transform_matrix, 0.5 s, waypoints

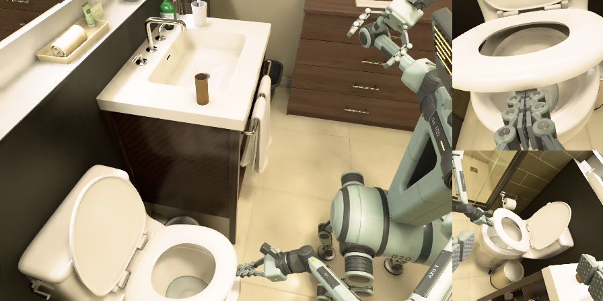R 335 -128 1186, 54 70 -47, 83 -37 41, 116. L 587 299 602, 81 10 -58, 12 -99 0, 0. Camera 537 691 1598, 15 -67 -73, -98 -22 0
right matrix: -0.116 0.831 0.544 0.335 0.613 -0.370 0.698 -0.128 0.781 0.414 -0.467 1.186; gripper: 0.116
left matrix: 0.572 0.118 0.812 0.587 0.065 -0.993 0.098 0.299 0.818 -0.004 -0.576 0.602; gripper: 0.000

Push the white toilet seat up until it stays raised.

right matrix: -0.116 0.831 0.544 0.335 0.613 -0.371 0.697 -0.128 0.781 0.414 -0.467 1.185
left matrix: 0.494 0.115 0.862 0.646 0.052 -0.993 0.103 0.297 0.868 -0.006 -0.497 0.717
